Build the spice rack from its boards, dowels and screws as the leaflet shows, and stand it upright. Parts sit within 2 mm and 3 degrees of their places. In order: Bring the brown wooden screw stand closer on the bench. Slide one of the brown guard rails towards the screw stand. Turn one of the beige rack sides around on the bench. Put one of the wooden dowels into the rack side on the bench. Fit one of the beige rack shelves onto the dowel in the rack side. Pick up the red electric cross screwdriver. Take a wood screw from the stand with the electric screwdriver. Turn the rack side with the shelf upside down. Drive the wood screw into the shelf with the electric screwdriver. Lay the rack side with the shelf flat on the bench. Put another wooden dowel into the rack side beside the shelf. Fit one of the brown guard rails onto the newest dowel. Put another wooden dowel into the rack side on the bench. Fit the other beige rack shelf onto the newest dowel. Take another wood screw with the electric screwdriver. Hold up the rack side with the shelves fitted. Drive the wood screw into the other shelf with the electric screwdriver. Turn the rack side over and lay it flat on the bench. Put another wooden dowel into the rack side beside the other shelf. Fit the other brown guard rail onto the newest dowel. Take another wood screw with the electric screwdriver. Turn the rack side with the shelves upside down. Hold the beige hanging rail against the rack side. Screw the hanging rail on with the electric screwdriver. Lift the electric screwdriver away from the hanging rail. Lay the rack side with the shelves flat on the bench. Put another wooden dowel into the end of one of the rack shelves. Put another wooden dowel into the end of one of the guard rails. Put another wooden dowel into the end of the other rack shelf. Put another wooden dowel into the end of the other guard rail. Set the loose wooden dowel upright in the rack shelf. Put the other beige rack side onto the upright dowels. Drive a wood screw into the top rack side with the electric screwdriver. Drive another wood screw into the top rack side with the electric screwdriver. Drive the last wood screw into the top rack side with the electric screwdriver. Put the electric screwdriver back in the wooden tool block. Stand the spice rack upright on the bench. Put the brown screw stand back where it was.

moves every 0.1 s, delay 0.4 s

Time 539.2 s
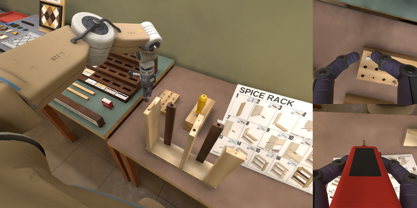C549 R598585263500600500415500552035t500473645i500524646e621509216 L493636381500600500527500596017t500518646i500484647e464546341

B509516456
L498498497 B505509476
hold
hold
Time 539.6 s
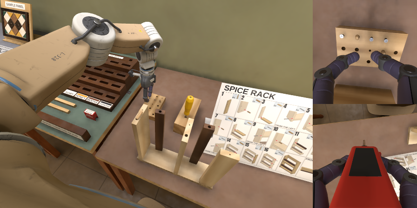C549 R598585263500600500415500552035t500473645i500524646e622509215 L493636380500600500527500596017t500518646i500484647e465546340

hold
hold
hold
L500507498
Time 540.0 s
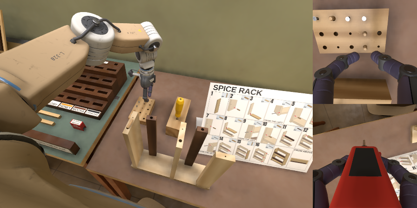C549 R598585263500600500415500552035t500473645i500524646e623509216 L493636380500600500527500596017t500518646i500484647e463546338

L502515498
L502519498
L501518498501501500500
L500515497
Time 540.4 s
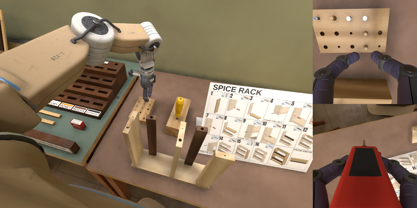C549 R598585263500600500415500552035t500473645i500524646e622509217 L493636381500600500527500596017t500518646i500484647e463547338

L499510497
L498505498
hold
hold
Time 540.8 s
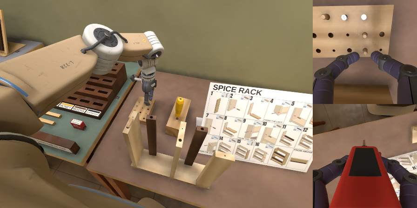C549 R598585263500600500415500552035t500473645i500524646e622509217 L494645381500600500528500596017t500518646i500484647e468553336

hold
hold
hold
L498499495
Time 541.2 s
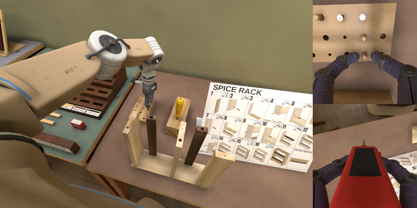C549 R598585263500600500415500552035t500473645i500524646e622509217 L494647381500600500528500596017t500518646i500484647e468555336

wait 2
Li500499500
hold
Lt500496500i500503500
L499498498t500495500i500505500
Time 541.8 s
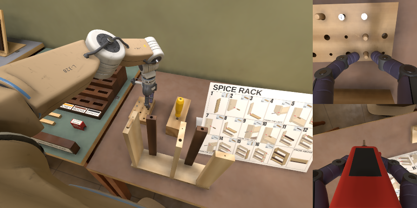C549 R598585263500600500415500552035t500473645i500524646e622509217 L494647380500600500528500596017t500518646i500484646e468554336

Lt500495500
Lt500495500i500505500
Lt500495500i500505500
Lt500495500i500505500
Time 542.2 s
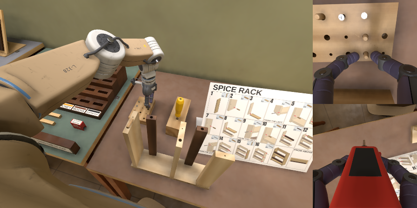C549 R598585263500600500415500552035t500473645i500524646e622509217 L494647380500600500528500596013t500515646i500485647e468554336

L498498497t500499499i500502499
Lt500496498i500507497
Lt500493496i500510495
L498498498t500493497
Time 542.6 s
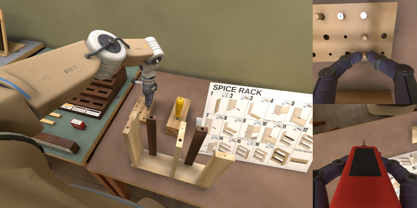C549 R598585263500600500415500552035t500473645i500524646e622509217 L494647380500600500528500596005t500510647i500489647e468554336

Lt500493497
Lt500494498i500508497
Lt500496499i500505499
Lt500497499i500504499
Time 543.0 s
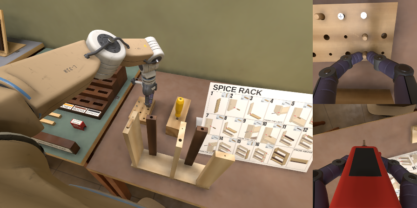C549 R598585263500600500415500552035t500473645i500524646e622509217 L494647380500600500528500596003t500510646i500490646e468554336

Li500505498
hold
hold
hold
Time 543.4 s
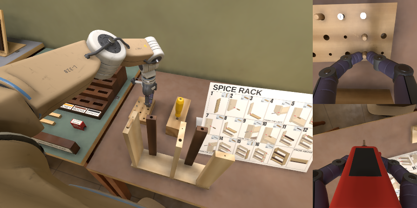C549 R598585263500600500415500552035t500473645i500524646e622509217 L494647381500600500528500596004t500510646i500489647e468554336

hold
hold
L498495497
L498491497
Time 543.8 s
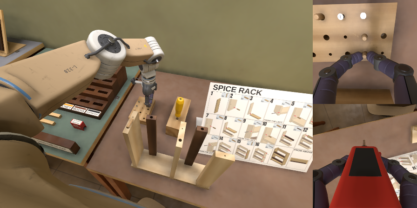C549 R598585263500600500415500552035t500473645i500524646e622509217 L494647381500600500528500596004t500510646i500490647e468554336

L498489497
L498487498
L499482497
L499476496
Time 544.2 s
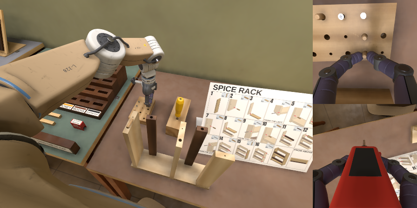C549 R598585263500600500415500552035t500473645i500524646e622509217 L494646380500600500528500596004t500510646i500490647e467553337

L498473494
L499471490
L499465485
L500459480e484470502
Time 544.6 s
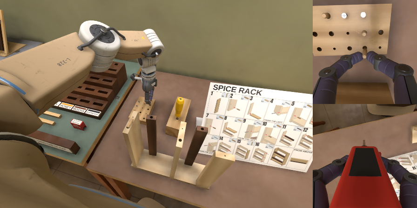C549 R598585263500600500415500552035t500473645i500524646e622509217 L494639380500600501528499596004t500510646i500490647e464548338

L501451475499500500500e484461499
L500447473e489455494
L500444473t500495498i500507497e493454490
L501445472t500494498i500508497e495457487
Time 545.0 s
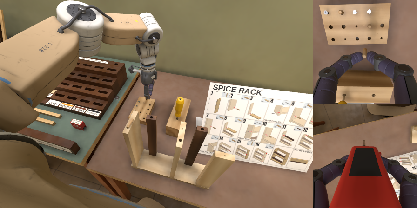C549 R598585263500600500415500552035t500473645i500524646e622509217 L495624375500600501528499596004t500510646i500490647e456536340

L501445471t500494497i500509496e496457483
L502446469t500493497e497457479
L502455460i500510496e496463480
L503467451e494471482
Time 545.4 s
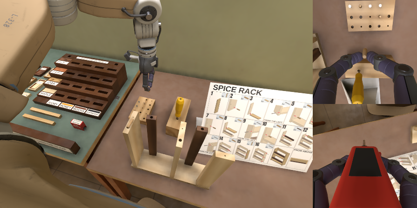C549 R598585263500600500415500552035t500473645i500524646e622509217 L495601364500600501528499596003t500510646i500490646e450517337

L504482444e494481487
L504493440e497490492
L504498441e501494496
L504499447498499500500e505496497
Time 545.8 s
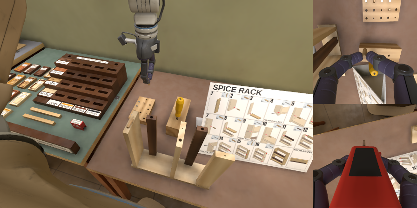C549 R598585263500600500415500552035t500473645i500524646e622509217 L496583348500600501528498596003t500510646i500490646e445501328

L503499457e506497497
L502500469
L501499484
Lt500495498i500508497
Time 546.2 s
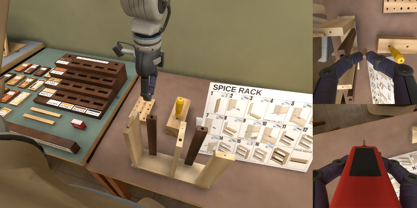C549 R598585263500600500415500552035t500473645i500524646e622509217 L498581325500600502528498596003t500510646i500490646e444497326

Lt500497499i500505498
hold
hold
Li500505498
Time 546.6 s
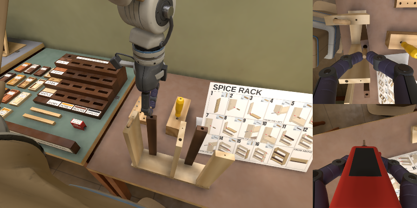C549 R598585263500600500415500552035t500473645i500524646e622509217 L499581317500600501528499596003t500510646i500490646e446496325

hold
L500500500
hold
hold
hold
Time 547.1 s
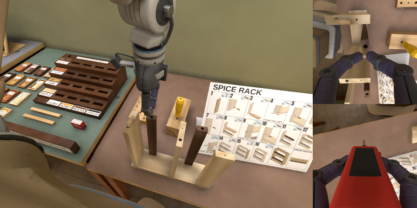C549 R598585263500600500415500552035t500473645i500524646e622509217 L499581317500600500528500596004t500510646i500490646e446496325

hold
L498500499
L497502499
L498504499
L499505499
L499504499
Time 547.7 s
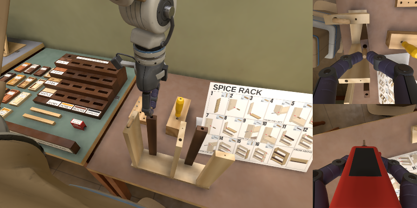C549 R598585263500600500415500552035t500473645i500524646e622509217 L499581317500600500528500596004t500510646i500490646e446496325

L498504499
L498504499
L499503499
L499501500
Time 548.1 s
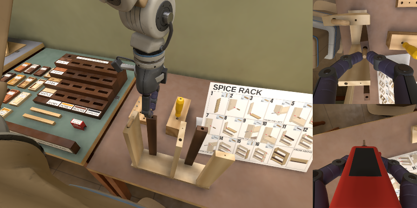C549 R598585263500600500415500552035t500473645i500524646e622509217 L499584317500600500528500596004t500510646i500490646e446498326

hold
hold
hold
Lt500498499i500502499
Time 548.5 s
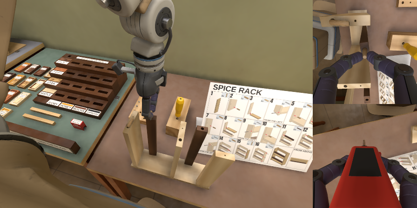C549 R598585263500600500415500552035t500473645i500524646e622509217 L499585317500600500528500596004t500510646i500490646e447498327

Lt500499500i500501500
Lt500502500i500498500
Lt500504500i500496500
Lt500511500i500489500
Lt500515499i500487500
Lt500511500
Lt500505500
hold
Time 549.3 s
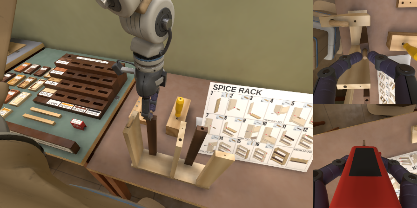C549 R598585263500600500415500552035t500473645i500524646e622509217 L498585317500600500528500596012t500515646i500486646e446498327

hold
hold
hold
L499508498
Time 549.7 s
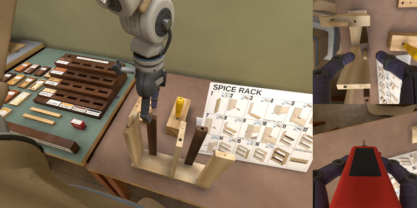C549 R598585263500600500415500552035t500473645i500524646e622509217 L498585317500600500528500596033t500525646i500475647e446499327

L498519497
L498530498500501500500
L499536499
L499537499e513521511
L499533499e511518509
L498525498
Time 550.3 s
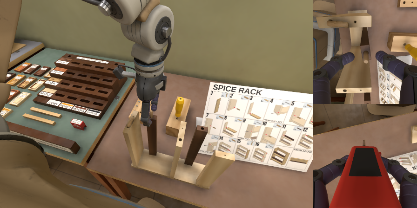C549 R598585263500600500415500552035t500473645i500524646e622509217 L498591317500600500528500596033t500525646i500475647e449503330

L498515499
L499509499
L499508499
L499508499
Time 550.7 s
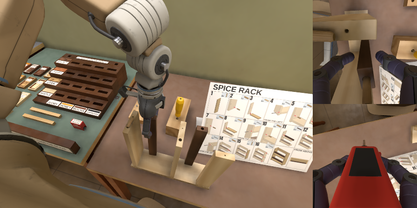C549 R598585263500600500415500552035t500473645i500524646e622509217 L498606317499600500528500596033t500525646i500475647e454511333

L499509500
L498509500
L498509499
L498511499
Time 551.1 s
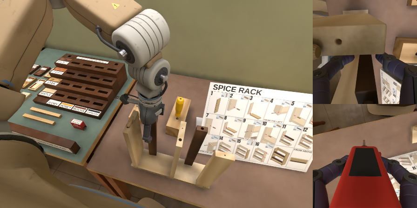C549 R598585263500600500415500552035t500473645i500524646e622509217 L498611317500600500528500596033t500525646i500475647e455513335

L498511500
L497512500
hold
hold
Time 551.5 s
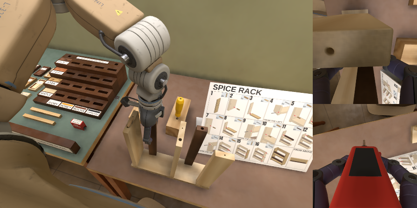C549 R598585264500600500415500552035t500473645i500524646e622509217 L499613317500600500529500596033t500525646i500475647e456515335

L497499499
L497487499
L498478499
L499474498
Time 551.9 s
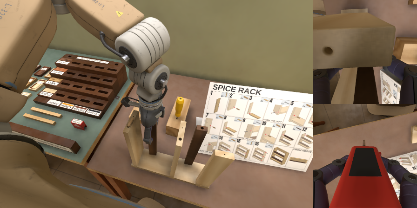C549 R598585264500600500415500552035t500473645i500524646e622509218 L499613318501600501529499596033t500525646i500475647e456515336

L499483498
L498493499
L499498500
hold
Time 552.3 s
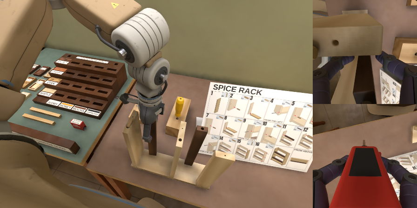C549 R598585263500600500415500552035t500473645i500524646e622509217 L498607317500600500528500596033t500525646i500475647e453510333

hold
hold
Lt500494500i500505500
hold
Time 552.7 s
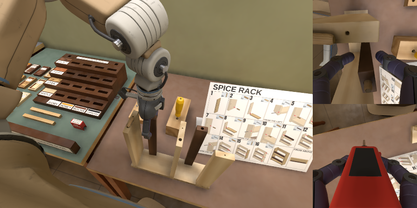C549 R598585263500600500415500552035t500473645i500524646e622509217 L498604317500600500528500596033t500525646i500475647e453510333

Lt500494500
Lt500494500i500505500
Lt500494500i500505500
Lt500494500i500505500
Lt500500499i500505500
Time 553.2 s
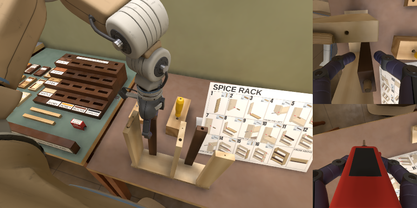C549 R598585263500600500415500552035t500473645i500524646e622509217 L498604317500600500528500596025t500520646i500479647e453510333

Lt500501499i500505500
Li500505500
Li500505500
Lt500498499i500501499
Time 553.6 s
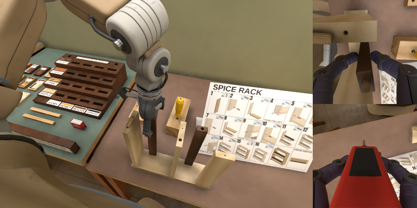C549 R598585263500600500415500552035t500473645i500524646e622509217 L498604317500600500528500596015t500516647i500484647e453510333

Lt500488495i500514493
Lt500478490i500527484
Lt500473486i500536477
Li500535478
Lt500475487
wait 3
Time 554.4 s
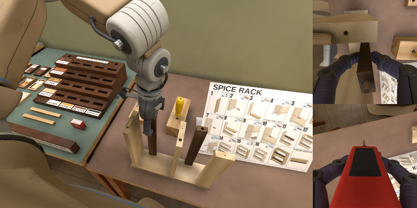C549 R598585263500600500415500552035t500473645i500524646e622509217 L498605317500600500528500596010t500515645i500489646e453510333

hold
L499497499
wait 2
L499497499500503500500
L499497499500505500500
L499498499500506500500
L499498499500506500500
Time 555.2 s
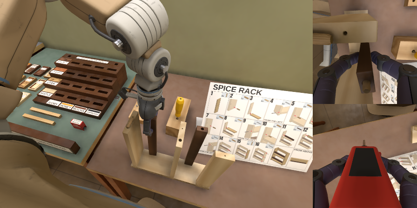C549 R598585263500600500415500552035t500473645i500524646e622509217 L498604317500600500528500596009t500515645i500489646e453510333

L499497499500504499500
hold
hold
Lt500481491i500527485
